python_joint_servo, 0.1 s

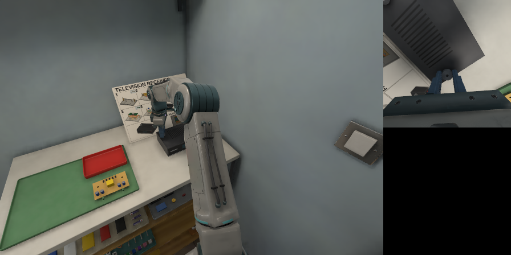R joints 21 42 21 76 -15 65 -58, 660 -94 931, 0 0 -100, -86 51 0, 23. Torso joints 459. Base. Camera -1 108 1484, 69 -39 -61, -49 -87 0
arm.servo_j([0.372, 0.732, 0.363, 1.320, -0.267, 1.133, -1.017])
arm.gripper.move(0.023)
torso.move(0.459)
base.move(0.000, 0.000, 0.000)

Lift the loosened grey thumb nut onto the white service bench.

arm.servo_j([0.435, 0.752, 0.479, 1.318, -0.360, 1.153, -1.499])
arm.gripper.move(0.020)
